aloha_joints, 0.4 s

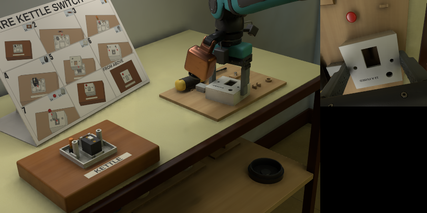R joints 27 6 106 0 68 -122, 626 -287 40, 0 0 -100, -100 -9 0, 85. Camera -66 643 577, 64 -62 -46, -72 -70 -5
[0.471, 0.102, 1.848, 0.004, 1.193, -2.136, 0.77]

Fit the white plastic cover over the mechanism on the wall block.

[0.455, 0.083, 1.843, 0.004, 1.208, -2.094, 0.73]
